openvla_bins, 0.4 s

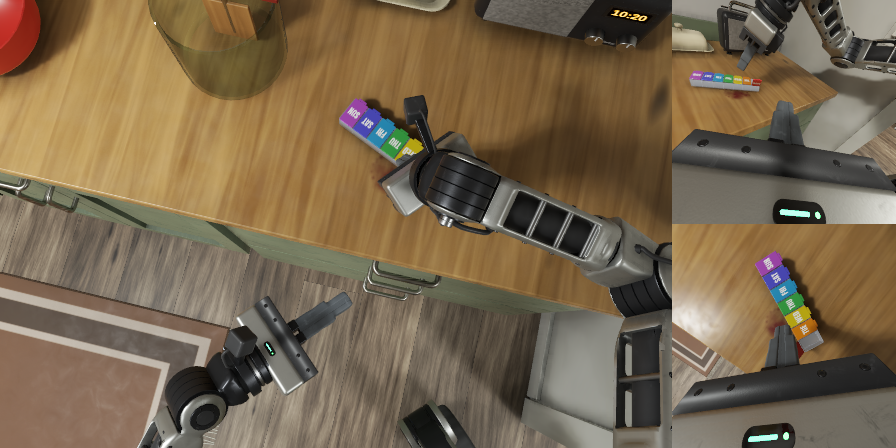R 97 -83 828, -16 -21 96, 82 -57 1, 0. L 6 101 762, 82 -51 27, 56 80 -20, 0. Camera 1808, -1 -17 -99

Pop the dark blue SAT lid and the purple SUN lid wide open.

131 124 128 126 127 126 93 128 128 128 128 128 128 1
